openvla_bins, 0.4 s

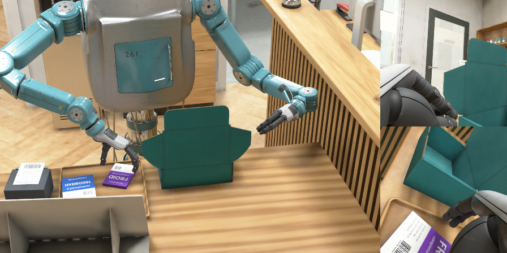R -228 122 1844, 1 85 52, 96 12 -23, 96, tips 15 -8 124, 21 102 125, 4 102 125. L 233 7 1880, -83 56 4, 3 -2 100, 0, tips 15 -41 124, 21 -51 126, 4 -50 125. Base. Camera 1913, -1 -85 -52

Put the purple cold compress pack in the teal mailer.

128 148 140 128 128 128 255 128 128 128 128 128 128 128 128 128 128 128 128 128 128 128 0 128 128 128 128 128 128 128 128 128 128 128 128
